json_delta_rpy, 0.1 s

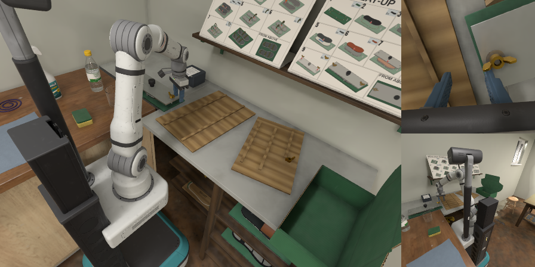R 475 178 75, 1 0 -100, 25 97 0, 48. Base. Camera -182 -516 711, 57 46 -68, 68 -73 8

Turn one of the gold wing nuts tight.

{"arm": {"position": {"x": -9.4, "y": 6.0, "z": -0.2}, "rotation": {"roll": 0.1, "pitch": 0.1, "yaw": 1.2}}}
